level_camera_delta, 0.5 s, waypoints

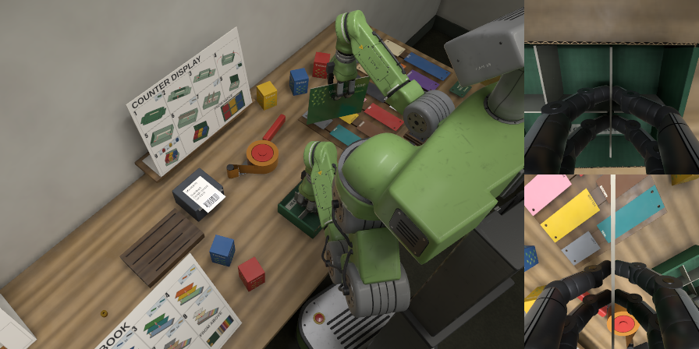R 231 1042 984, 0 100 0, 28 1 -96, 0, tips 18 -4 146, 18 7 145, -18 6 146, -18 -5 146. L 144 1228 689, -1 100 -2, -68 -3 -73, 0, tips 18 5 146, 18 -7 146, -18 -6 146, -18 5 146. Base. Camera 1272, -1 84 55, 100 1 0

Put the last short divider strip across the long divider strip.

R500500499500500500500t500522487i500469479m500471483r500527484 L500504500500500500500t500502500i500497500m500497500r500502500 B500501500
